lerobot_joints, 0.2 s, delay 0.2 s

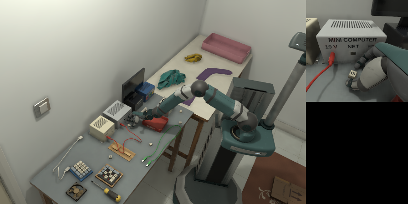R joints 99 61 88 -19 52, -19 -701 14, 40 -45 -80, -74 -67 0, 19, tips 15 23 124, 15 71 126, 6 43 74. Torso joints 617. Base. Camera 1206 -474 1388, -74 -5 -68, -16 98 10
{"j1.pos": 99.4, "j2.pos": 60.6, "j3.pos": 88.0, "j4.pos": -18.8, "j5.pos": 51.6, "grip.pos": 20, "thumb_x.pos": 15.3, "thumb_y.pos": 22.8, "thumb_z.pos": 124.4, "index_x.pos": 15.3, "index_y.pos": 70.8, "index_z.pos": 125.8, "middle_x.pos": 6.0, "middle_y.pos": 43.3, "middle_z.pos": 74.2, "t1.pos": 617.4, "forward.pos": 0.0, "left.pos": 0.0, "turn_left.pos": 0.0}

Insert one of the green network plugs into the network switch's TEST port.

{"j1.pos": 99.4, "j2.pos": 60.6, "j3.pos": 88.0, "j4.pos": -18.8, "j5.pos": 51.6, "grip.pos": 5, "thumb_x.pos": 15.0, "thumb_y.pos": 32.1, "thumb_z.pos": 124.5, "index_x.pos": 15.4, "index_y.pos": 59.6, "index_z.pos": 125.2, "middle_x.pos": 6.0, "middle_y.pos": 43.3, "middle_z.pos": 74.2, "t1.pos": 617.3, "forward.pos": 0.0, "left.pos": 0.0, "turn_left.pos": 0.0}
